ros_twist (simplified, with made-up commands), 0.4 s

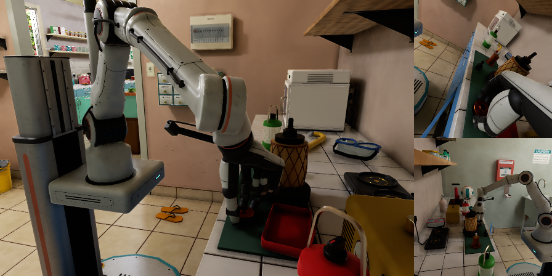R 547 -217 30, 1 1 -100, 34 94 1, 40, tips 21 34 176, 33 94 178, 9 96 178, -14 61 79, -31 60 72. Base. Camera 600 -743 342, -24 93 -27, 97 24 -1

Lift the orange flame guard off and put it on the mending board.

twist: {linear: {x: 0.000, y: 0.000, z: 0.000}, angular: {x: 0.00, y: 0.00, z: 0.00}}
gripper: {position: 0.049}
thumb: {thumb_x: -0.001, thumb_y: -0.030, thumb_z: 0.003}
index: {index_x: 0.001, index_y: 0.023, index_z: 0.001}
middle: {middle_x: 0.000, middle_y: 0.023, middle_z: 0.003}
ring: {ring_x: 0.000, ring_y: 0.000, ring_z: 0.000}
little: {little_x: 0.000, little_y: 0.000, little_z: 0.000}
cmd_vel: {linear: {x: 0.000, y: 0.000}, angular: {z: 0.000}}
